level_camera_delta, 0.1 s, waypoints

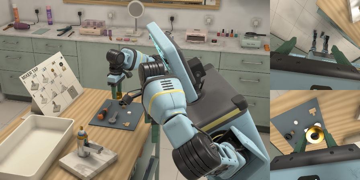R -103 780 1517, 0 100 0, -39 0 -92, 51. L 47 612 932, 0 100 0, -16 0 99, 110. Base. Camera 1825, -1 45 90, 100 1 0

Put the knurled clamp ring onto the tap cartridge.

R439470365499447500490 L500500500 B500500500
